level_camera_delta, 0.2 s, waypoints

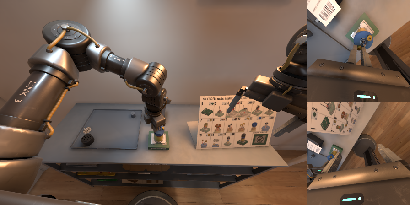R 299 248 196, 0 100 0, 70 0 -71, 110. L 3 444 295, 0 100 0, 49 0 -87, 13. Base. Camera 588, 0 67 74, 100 0 0

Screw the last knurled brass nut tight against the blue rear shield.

R500500501 L499500503500560500487
